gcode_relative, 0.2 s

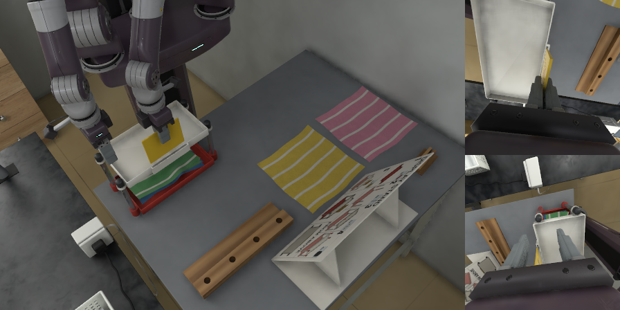R 319 -312 304, 1 0 -100, -99 -12 -1, 57. L 337 -159 272, 0 0 -100, 99 14 0, 8. Base. Camera 1075 -329 1122, -54 27 -80, 54 84 -8

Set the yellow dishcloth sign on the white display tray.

T2 G91 G1 X0.1 Y1.5 Z-5.3 A0.2 B0.1 C-0.5 S8.4
